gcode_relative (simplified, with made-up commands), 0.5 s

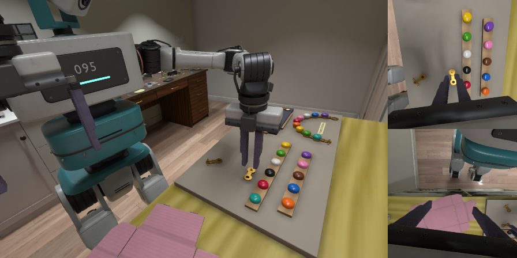R 305 -139 1053, 0 0 -100, 0 100 0, 128. L 456 252 881, 0 0 -100, 97 25 0, 20. Base. Camera 666 -126 1221, -67 58 -47, 69 71 -10

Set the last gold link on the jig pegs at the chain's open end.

T2 G91 G1 X0.7 Y0.6 Z-23.0 A0.0 B0.0 C-0.2 S20.4
